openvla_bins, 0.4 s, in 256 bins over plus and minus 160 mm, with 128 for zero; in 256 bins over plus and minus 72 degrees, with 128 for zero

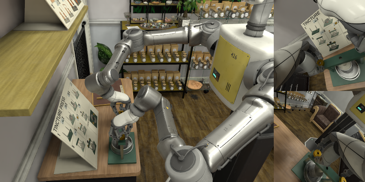R -77 108 1026, -2 83 56, 95 -16 27, 20, tips 15 32 134, 26 69 136, 7 67 135, -12 46 60. L -69 198 909, -2 83 56, 96 -13 24, 21, tips 15 -30 134, 26 -66 135, 7 -68 135, -11 -47 60. Base. Camera 1600, 2 -83 -56

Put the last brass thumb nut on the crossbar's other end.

128 134 132 128 128 128 14 127 127 129 128 128 128 128 128 128 128 128 128 128 128 128 128 128 128 14 128 128 128 128 128 128 128 128 128 128 128 128 128 128 128
